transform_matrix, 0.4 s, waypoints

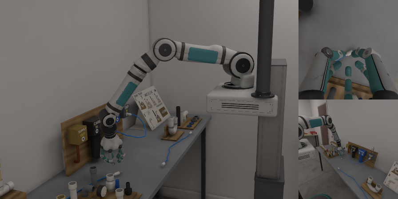R 631 218 96, 9 -29 -95, -79 56 -24, 36, tips 0 -26 147, 25 -8 147, 16 21 147, -15 21 146, -25 -8 146. Base. Camera -102 1436 711, 39 -90 -22, -92 -39 -4
matrix: -0.602 -0.794 0.089 0.631 -0.778 0.558 -0.290 0.218 0.181 -0.243 -0.953 0.096; gripper: 0.036; thumb: 0.000 -0.026 0.147; index: 0.025 -0.008 0.147; middle: 0.016 0.021 0.147; ring: -0.015 0.021 0.146; little: -0.025 -0.008 0.146
base: 0.000 0.000 0.000

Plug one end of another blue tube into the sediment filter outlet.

matrix: -0.140 -0.962 0.235 0.633 -0.956 0.070 -0.284 0.219 0.257 -0.265 -0.929 0.096; index: 0.025 -0.009 0.147; middle: 0.016 0.022 0.147; little: -0.025 -0.008 0.147
base: -0.001 0.000 0.000
